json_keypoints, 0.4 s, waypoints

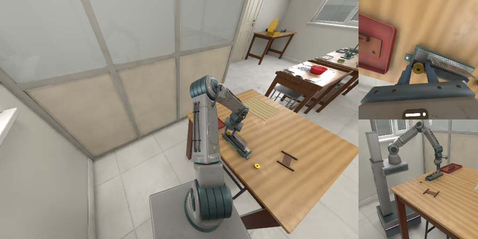R 407 -375 827, 0 1 -100, -80 -60 -1, 37. Base. Camera 1 126 1514, 67 -21 -71, -30 -96 0
{"arm": {"points": [407.2, -376.5, 946.9, 429.7, -358.1, 827.0, 384.4, -392.5, 826.7]}, "base": [0.0, 0.0, 0.000]}

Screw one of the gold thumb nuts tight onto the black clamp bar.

{"arm": {"points": [407.2, -376.6, 946.1, 430.0, -354.5, 826.2, 384.0, -396.3, 825.9]}}
